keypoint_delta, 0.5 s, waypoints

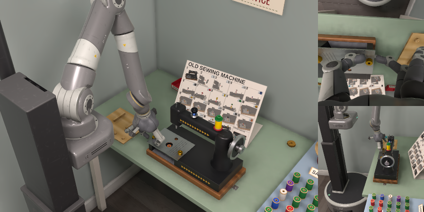R -64 1234 1322, 14 98 16, -75 0 66, 25, tips 0 -26 159, 30 123 159, 0 22 160, -30 125 157. Base. Camera 1321, -1 62 79, 100 2 0

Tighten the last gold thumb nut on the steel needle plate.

R527500516497499503504500497t500502499i500502498m500499500 B500500500
